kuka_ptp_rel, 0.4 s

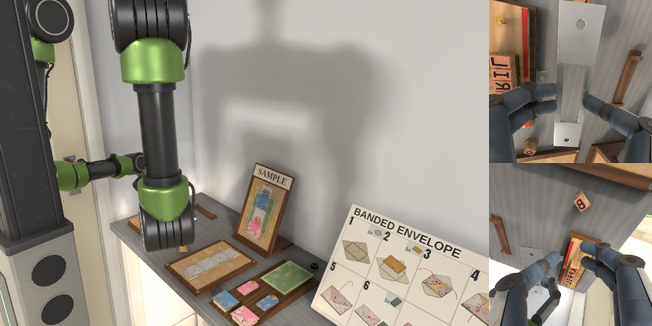R joints -61 -11 98 -45 -46 -108, 346 121 106, 21 27 -94, -94 -19 -27, 25, tips 0 -22 146, 12 21 146, -12 20 147. L joints 8 -21 102 17 -30 157, 432 250 75, 23 1 -97, 97 -7 23, 29, tips 0 23 129, 12 -23 131, -12 -23 131. Torso joints 790. Base. Camera -319 -789 727, 70 62 -36, 66 -75 0

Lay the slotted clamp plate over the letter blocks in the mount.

L: PTP_REL {A1 3.68, A2 -3.49, A3 2.55, A4 1.37, A5 -10.23, A6 -4.83}
L: GRIP(14.0)
